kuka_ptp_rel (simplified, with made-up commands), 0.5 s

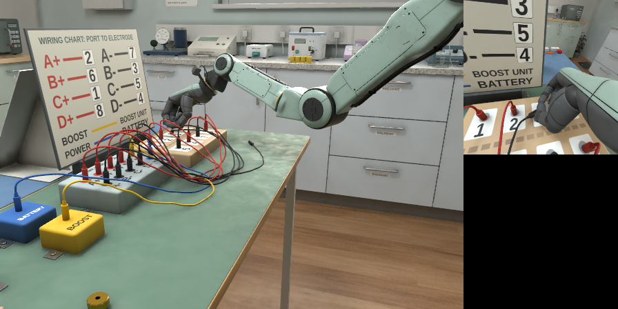R joints 25 39 69 24 -68 12, 814 -208 776, 24 44 -86, 88 -47 0, 0, tips 22 48 129, 25 63 131, 8 53 89, -13 49 79. Torso joints 463. Base. Camera 235 881 1084, 31 -90 -30, -94 -33 1

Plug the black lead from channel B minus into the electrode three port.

PTP_REL {A1 -0.01, A2 -0.21, A3 -0.40, A4 0.10, A5 0.57, A6 -0.26}
GRIP(0.5)
SET_thumb({thumb_x 0.2, thumb_y -2.4, thumb_z 1.1})
SET_index({index_x -0.7, index_y 2.5, index_z 1.0})
SET_middle({middle_x 0.1, middle_y 0.1, middle_z -5.2})
SET_ring({ring_x 0.0, ring_y 0.6, ring_z -4.5})
